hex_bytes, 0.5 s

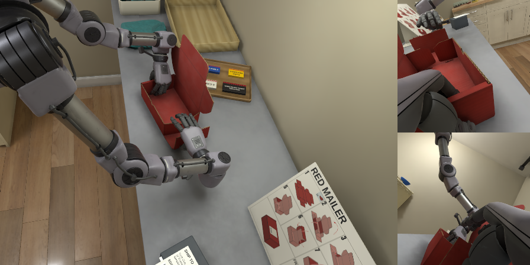R 36 900 656, -38 60 71, -28 -80 53, 96, tips 15 -16 122, 26 103 125, 5 106 125, -16 106 122, -40 102 103. L -84 967 913, -31 94 -13, -46 -3 89, 4, tips 16 -32 124, 21 -50 125, 5 -51 123, -11 -51 118, -29 -50 109. Base. Camera 986, 10 80 59, 99 -12 0

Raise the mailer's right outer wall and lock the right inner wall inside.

7FD9087D37838028010DD80383D807800800800800800800800800800800800800800800800800800800FFF800800800800800800800800800800800800800800800800800800
